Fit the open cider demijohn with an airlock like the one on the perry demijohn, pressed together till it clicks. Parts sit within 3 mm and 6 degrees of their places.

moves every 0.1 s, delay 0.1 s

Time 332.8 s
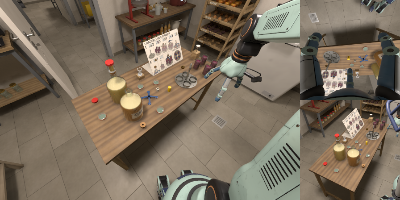C554 R586603344501600500400501495142t500418647i571541647m429541647e558511267

hold
B499499506
B497495520
B494489537
B492485552
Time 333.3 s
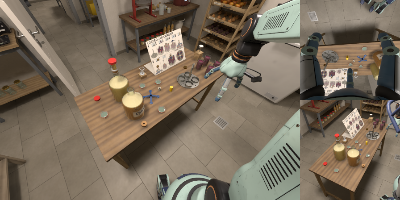C554 R586603344501600500400501495142t500418647i571541647m429541647e559511267

B492483559
B492484559
B492486553
B494489542
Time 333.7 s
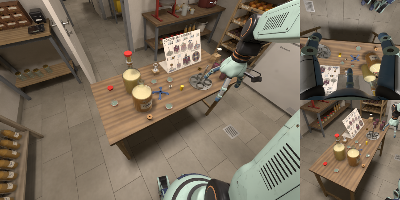C554 R586603344501600500400501495142t500418647i571541647m429541647e558511267

B496493524
hold
hold
hold
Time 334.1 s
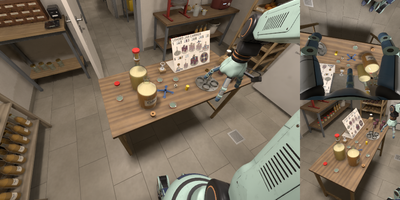C554 R586603345501600500400501495142t500418647i571541647m429541647e558511267

hold
hold
R493505500t500511500i491495500m509495500
R483511500t500512500i490494500m510494500
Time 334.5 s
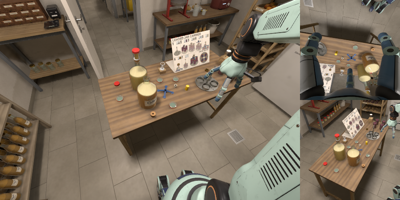C554 R585604345501600501400501495142t500420647i569540647m431540647e558511267

R472519500500498500500t500511500i491495500m509495500
R464524500501496500500t500507499i491495499m509495499
R460528499502493500500t500506500i491495500m509495500
R458529498503489500500t500505500i491495500m509495500
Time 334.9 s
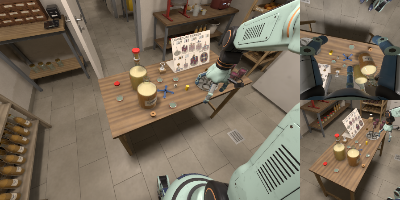C554 R570615345501600502401501489114t500434647i556532647m444532647e555511268

R459528498504486501500t500506500i490494500m510494500
R459528498504483501500t500507500i490494500m510494500
R460527498504483501500t500508500i490494500m510494500
R460527499504483501500t500508500i490494500m510494500
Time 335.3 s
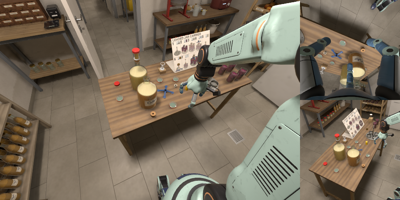C554 R551627345500600507406502466091t500442647i545526647m455526647e551512271

R461525500504484501500t500508500i490494500m510494500
R460526500504484501500t500508500i495497500m505497500
R459527501504485501500t500508500i495498500m505498500
R458528503504486501500t500511500i497498500m503498500
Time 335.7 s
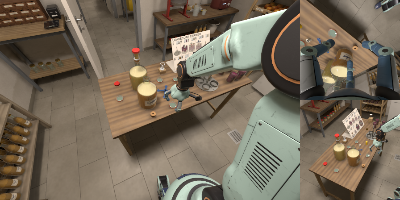C554 R534639345497599513417505444072t500452647i536521647m464521647e546515277

R459530505503490501500t500503500i495497499m505497499
R461531506502495501500t500513497i481489494m519489494
R464535508t500504499i495497499m505497499
R468538509t500515497i486492496m514492496
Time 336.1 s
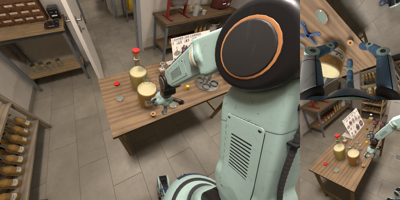C554 R516653348496599515423506436045t500463645i524514644m476514644e537523288

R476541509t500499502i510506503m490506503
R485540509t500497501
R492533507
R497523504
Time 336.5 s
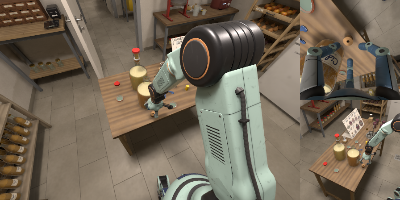C554 R508670352495599515423506436058t500462646i532518647m468518647e530534300

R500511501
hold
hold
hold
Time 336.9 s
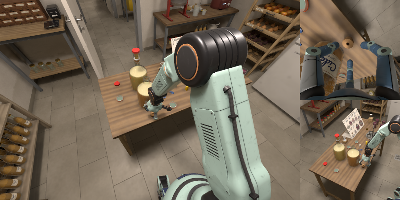C554 R508673352495599515423506436061t500461646i533519647m467519647e529536302

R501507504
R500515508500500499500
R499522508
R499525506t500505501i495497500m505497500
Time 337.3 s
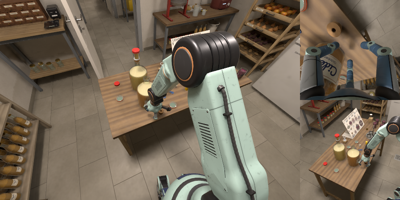C554 R508679355496599515423506436061t500461646i534519647m466519647e528541306

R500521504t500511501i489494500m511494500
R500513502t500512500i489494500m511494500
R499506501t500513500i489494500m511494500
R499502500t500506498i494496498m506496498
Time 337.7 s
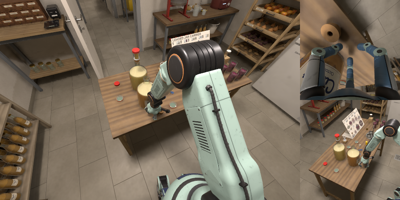C554 R508685356496599515423506436037t500474647i523513647m477513647e527546309

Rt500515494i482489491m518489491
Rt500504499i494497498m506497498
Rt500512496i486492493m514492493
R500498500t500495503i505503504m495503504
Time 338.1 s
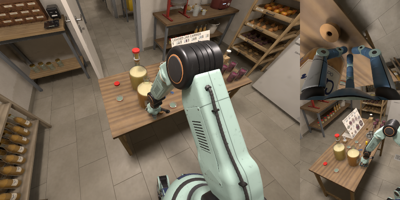C554 R508685356496599515423506436012t500484644i511507642m489507642e527546309

R500491500i507504504m493504504
R500481500
R500469497
R500459493
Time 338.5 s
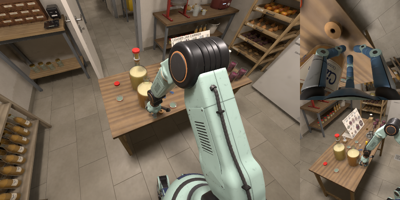C554 R508677355496599515423507437025t500479646i517510646m483510646e528540305

R499453489
R499450488
R498449489499501500500
R497449492499503500500
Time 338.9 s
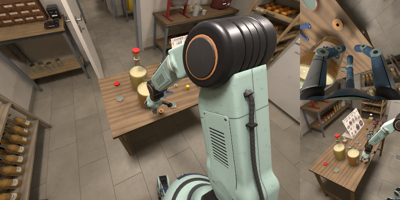C554 R507655351496599516423507437026t500479646i518511646m482511646e533526291

R495449499498505500500
R495448505498507500500
R494451512498508500500
R493451518498509499500
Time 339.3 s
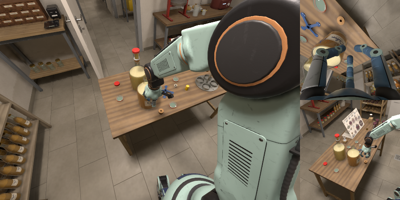C554 R505633352497599514417505445026t500479646i518511646m482511646e536518281

R492454524498509499500
R491459529499509500500
R490462535499509500500
R490468538499507500500
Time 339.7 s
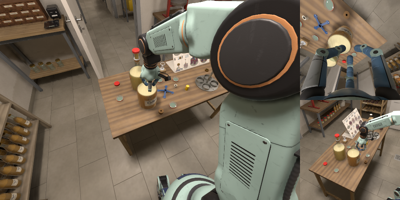C554 R502613365499599512410505457026t500479646i518511646m482511646e535520283

R488477541499505500500
R488486542
R490496534
R493502523
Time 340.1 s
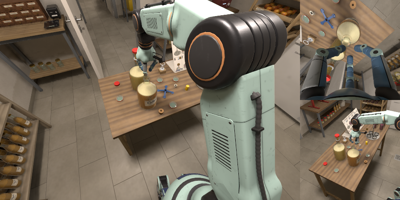C554 R497606381500599511408504461026t500479646i518511646m482511646e530529295

R496503512
hold
hold
hold
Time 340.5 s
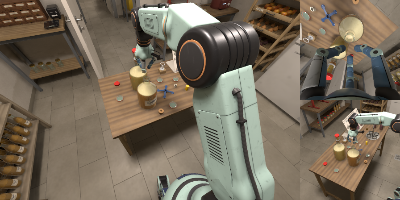C554 R496607384500599511408504461026t500479646i518511646m482511646e529532298

R503501504501501500500
R505502508
R503502506
hold
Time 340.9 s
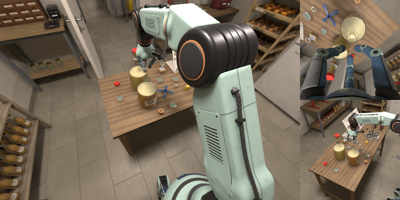C554 R498607386500599512408505462026t500479646i518511646m482511646e530533299

hold
hold
R505504499498500495500
R510509499495500491500
R509513500494500489500
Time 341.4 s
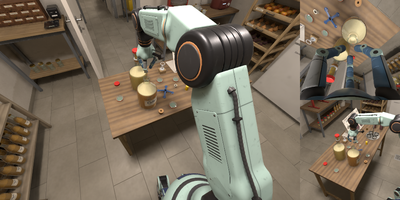C554 R500609386507599509408509462026t500479646i518511646m482511646e528535301

R506514499494500489500
R503515499496500492500
R502514500
R501513500
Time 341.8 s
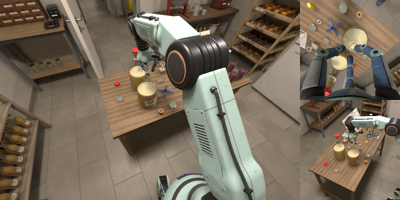C554 R502615386518598502410517461026t500479646i518511646m482511646e525541305

R500512500
R500511500
R500510500
R500510500
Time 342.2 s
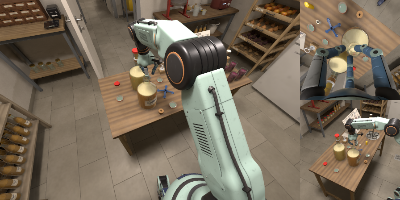C554 R502620386518598502410517461026t500479646i518511646m482511646e525542305

R500509500
R500509500
R500508500
R500505500
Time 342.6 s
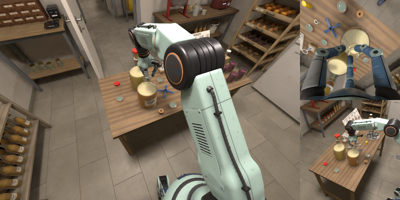C554 R502624386518598502410517461025t500479646i518511646m483511646e525543306

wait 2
Rm498499501
Rt500493500i506503500m491503501
Rt500485500i513507500m482508500
Rm479509500
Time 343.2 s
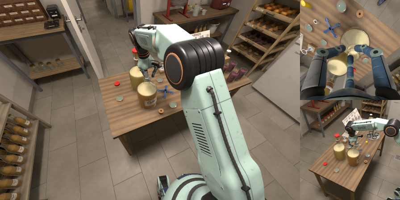C554 R502625385518598502410517461030t500476646i520512646m483511646e525543306

Rt500492500m478510501
Rm477510502
Rm476510503
Rm476511503
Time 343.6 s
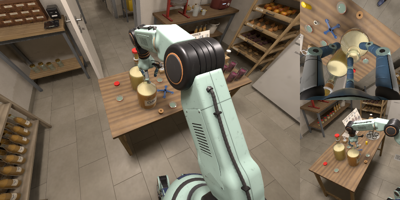C554 R503625385518598502410517461049t500465646i531517646m477514643e524543306

Rm476511503
Rm476512503
Rm475512503
Rm476512503
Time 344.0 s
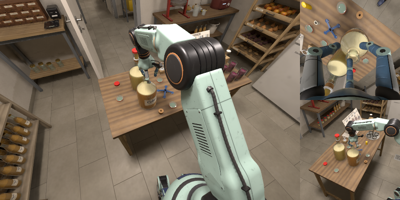C554 R503624385518598502410517461052t500465646i531518646m472515644e524543306

Rm476513503
R493497503500500504500m476513503
R487491505499500508500m477513503
R486488507499500511500
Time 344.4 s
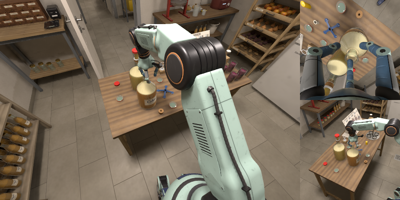C554 R501623386514599502409514461057t500465646i531518646m467520646e525542306

R489491505498501512500m496502501
R493492502499501509500m515493499
R497496500500500504500m519491498
hold
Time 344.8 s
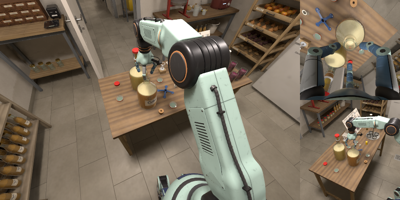C554 R497619387500600501408500461063t500465646i531518646m458523648e527542306

R500500501t500501500i499500500m504498499
Rt500511500i490494500m508495500
Rm510494500
Rt500512500i490494500m510494500
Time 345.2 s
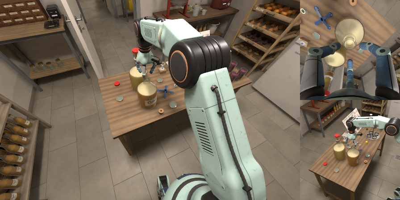C554 R497619387500600501408500461048t500470647i527515647m470518647e527542306

Rt500512500i489494500m511494500
Rt500505500i494497500m510494500
Rt500505500i495498500m509495500
Rt500503500i497498500m505497500
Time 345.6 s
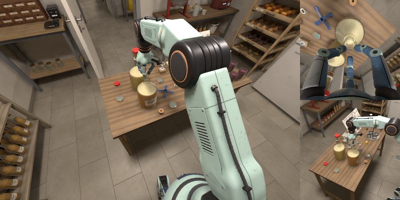C554 R497619387500600501408500461022t500482647i516509647m482510647e527542306

Rt500503499i496497498m503498498
Rt500510495i487492493m512493493
Rt500504498i495497497m506497497
R500503500t500507497i491495495m510494495
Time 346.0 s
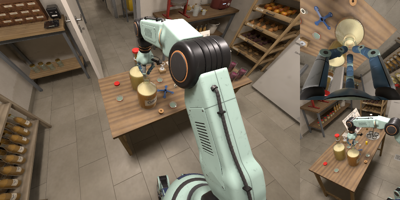C554 R497619387500600501408500461005t500489644i509505643m491505643e527542306

R500507500t500507497i491495495m510494495
R500509499t500506498i492496496m508495496
R500509499t500493504i507505505m493505505
R500509500
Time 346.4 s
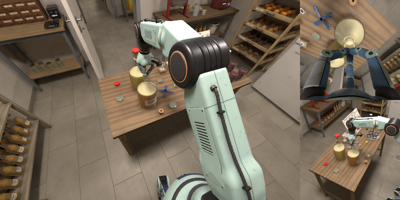C554 R497622387500600501408500461000t500491643i506503642m494503643e527543307

R500509500
R500507500
hold
R500505500499500500500m496502502
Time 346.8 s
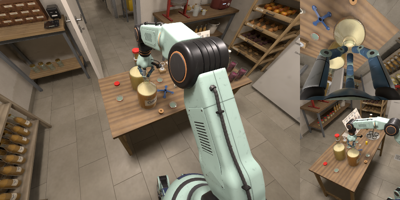C554 R497624387499600501408500461011t500485647i512507646m489506645e527543307

Ri502501501
Ri503502501m495502502
R501502500m495503503
R501498500m494503503
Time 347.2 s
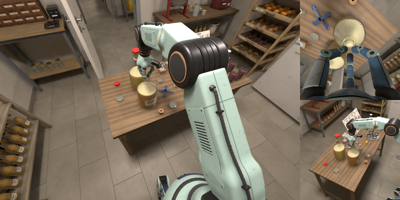C554 R497624387499600501408499461012t500485647i512507646m489507645e527543307

R500497500t500499500i503502501m494503503
Ri501501500
Ri499500500m499500501
Rm502499499
R500499500t500499500i500500499m502499499
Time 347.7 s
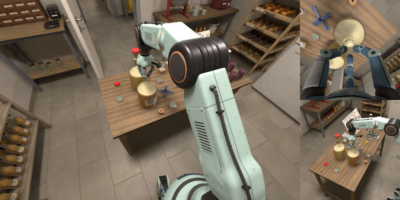C554 R497623387499600500408500461018t500484647i514508647m484509648e527543307

R500493500t500487500i511506500m491505499
R500484500t500478500i520511500m482511499
R502481488500498500500
R506482471500495500500
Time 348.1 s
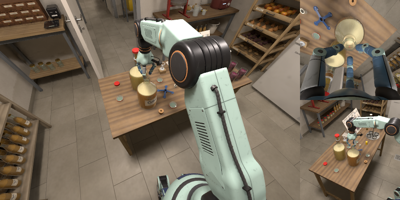C554 R497618385499600500408500460051t500465647i529516647m472517647e528540304

R511490459500491500500
R516505455500486500500m498501500
R519518459499483499500
R521525467499482499500
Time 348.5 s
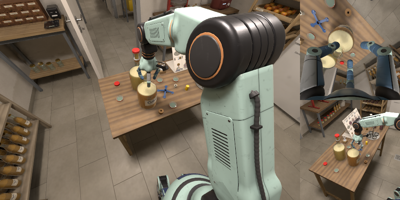C554 R503619367500600501418500443060t500462647i533519647m467519647e533525291

R523531475499481500500
R523534483500482500500
R524541490500483499500
R524545497500484499500
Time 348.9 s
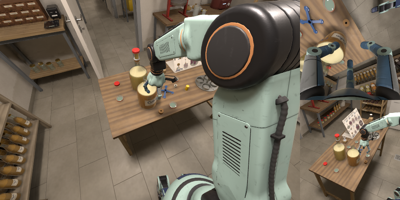C554 R513635358500600501436500423061t500462647i534519647m467519647e537524290

R521549502500488500500
R518551505500494500500
R513550506
R509550506
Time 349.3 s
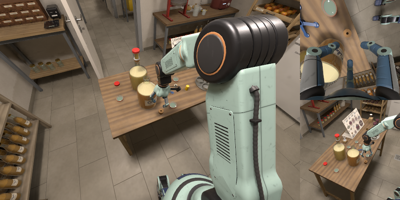C554 R521657360500600500446500416061t500462647i534519647m467519647e537533300

R504543504
R502531501
R500517500
R500506500
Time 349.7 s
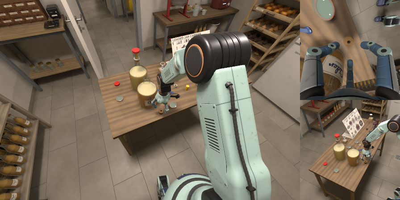C554 R522671361500600500446500416061t500462647i534519647m467519647e536541308

R500501500
hold
hold
R500505501
R501513502
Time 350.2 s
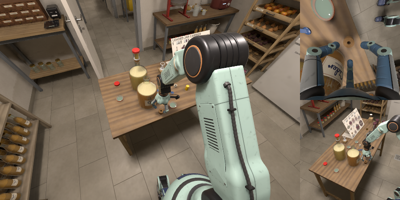C554 R522672361500600500446500416061t500462647i534519647m467519647e536542308

R501520502
R501526501t500502500i499499500m501499500
R500524501t500512500i489494500m510494500
R500518500t500512500
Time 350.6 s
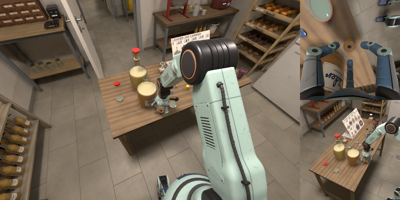C554 R523681361500600500446500416059t500463647i533519647m467519647e535548313

R500510500t500513500i489494500m510494500
Rt500506500i495497500m505497500
Rt500505500i495497500m504497500
Rt500502499i497498499m502499499
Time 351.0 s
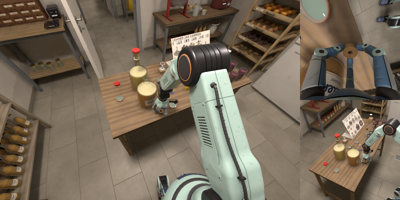C554 R523685362500600500446500416035t500476647i523513647m477513647e535550314

Rt500514494i483490492m517490492
R500495500t500524487i470483481m529483482
R500486500t500531481i463479471m537479472
R500473498m536479473
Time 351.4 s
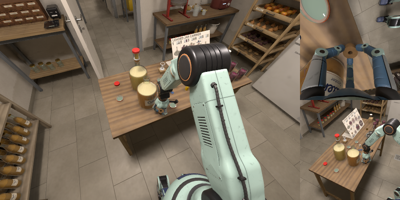C554 R523683361500600500446500416031t500478646i521512646m479512646e535548313

R501462496t500529483i464479473
R501453493
R501450490
R500449491499502500500
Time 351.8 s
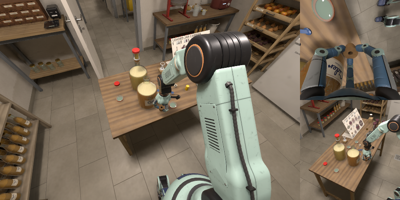C554 R523665359500600501446501416030t500479645i520512646m479512646e537534302

R497449494499505500500
R494449499499509500500
R491449504499514500500
R488451509499516500500
